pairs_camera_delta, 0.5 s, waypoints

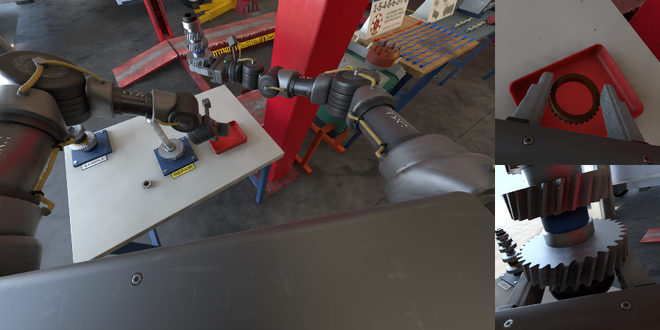R -177 -370 597, -94 -30 16, 34 -81 47, 63. L -112 -160 699, 13 -26 96, 98 15 -9, 53. Base. Camera 613, 0 -50 -87

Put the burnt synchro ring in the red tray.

R: position x=+1 y=-1 z=-8 rotation rx=+0.4 ry=-0.4 rz=+0.2 grip=-10 | L: position x=-3 y=+11 z=+15 rotation rx=+0.2 ry=+0.0 rz=+0.1 grip=-10 | base forward=+0 left=+0 turn_left=+0.0
